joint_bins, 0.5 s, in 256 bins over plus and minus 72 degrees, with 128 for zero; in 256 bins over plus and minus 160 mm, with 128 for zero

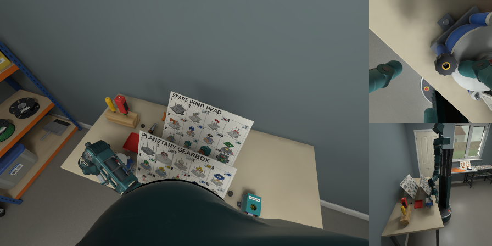R joints -34 17 86 26 -73 138, 428 292 93, 0 0 -100, -26 -97 0, 79, tips 0 -48 152, 41 24 152, -42 24 152. Torso joints 828. Base. Camera 99 -16 861, 55 -13 -82, -23 -97 0

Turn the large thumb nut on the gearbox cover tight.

128 132 121 128 130 127 138 128 128 128 128 128 128 128 128 128 128 128 128 128
